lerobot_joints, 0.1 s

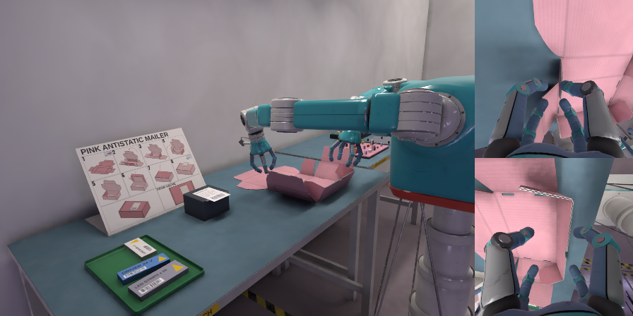R joints 82 47 -78 122 76 -74 -43, 390 -91 921, 16 17 -97, -72 69 0, 79, tips 0 -47 123, 46 0 123, 0 46 123, -46 0 123. L joints 87 28 -83 45 -70 77 -13, 601 130 907, -6 -24 -97, 73 -67 12, 30, tips 0 22 123, 21 0 124, 0 -22 123, -21 0 123. Torso joints 433. Base. Camera -168 1027 1282, 69 -67 -27, -71 -71 -5
{"right_j1.pos": 81.6, "right_j2.pos": 47.1, "right_j3.pos": -77.7, "right_j4.pos": 121.7, "right_j5.pos": 76.0, "right_j6.pos": -74.2, "right_j7.pos": -43.3, "right_grip.pos": 63, "right_thumb_x.pos": 0.0, "right_thumb_y.pos": -46.5, "right_thumb_z.pos": 122.9, "right_index_x.pos": 46.2, "right_index_y.pos": 0.0, "right_index_z.pos": 123.2, "right_middle_x.pos": 0.0, "right_middle_y.pos": 46.3, "right_middle_z.pos": 122.9, "right_ring_x.pos": -46.3, "right_ring_y.pos": 0.0, "right_ring_z.pos": 123.1, "left_j1.pos": 86.5, "left_j2.pos": 28.1, "left_j3.pos": -82.5, "left_j4.pos": 44.6, "left_j5.pos": -69.7, "left_j6.pos": 77.4, "left_j7.pos": -13.4, "left_grip.pos": 24, "left_thumb_x.pos": 0.0, "left_thumb_y.pos": 21.8, "left_thumb_z.pos": 123.3, "left_index_x.pos": 21.4, "left_index_y.pos": 0.0, "left_index_z.pos": 123.7, "left_middle_x.pos": 0.0, "left_middle_y.pos": -22.0, "left_middle_z.pos": 122.9, "left_ring_x.pos": -21.5, "left_ring_y.pos": 0.0, "left_ring_z.pos": 123.2, "t1.pos": 433.0, "forward.pos": 0.0, "left.pos": 0.0, "turn_left.pos": 0.0}

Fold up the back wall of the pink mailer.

{"right_j1.pos": 81.1, "right_j2.pos": 45.8, "right_j3.pos": -78.1, "right_j4.pos": 121.8, "right_j5.pos": 74.3, "right_j6.pos": -73.8, "right_j7.pos": -41.8, "right_grip.pos": 63, "right_thumb_x.pos": 0.0, "right_thumb_y.pos": -46.7, "right_thumb_z.pos": 122.9, "right_index_x.pos": 46.6, "right_index_y.pos": 0.0, "right_index_z.pos": 123.2, "right_middle_x.pos": 0.0, "right_middle_y.pos": 46.6, "right_middle_z.pos": 122.9, "right_ring_x.pos": -46.6, "right_ring_y.pos": 0.0, "right_ring_z.pos": 123.1, "left_j1.pos": 85.8, "left_j2.pos": 26.9, "left_j3.pos": -82.1, "left_j4.pos": 41.8, "left_j5.pos": -69.2, "left_j6.pos": 77.2, "left_j7.pos": -16.0, "left_grip.pos": 24, "left_thumb_x.pos": 0.0, "left_thumb_y.pos": 21.3, "left_thumb_z.pos": 123.3, "left_index_x.pos": 20.9, "left_index_y.pos": 0.0, "left_index_z.pos": 123.3, "left_middle_x.pos": 0.0, "left_middle_y.pos": -22.1, "left_middle_z.pos": 122.9, "left_ring_x.pos": -21.1, "left_ring_y.pos": 0.0, "left_ring_z.pos": 123.3, "t1.pos": 433.1, "forward.pos": 0.0, "left.pos": 0.0, "turn_left.pos": 0.0}
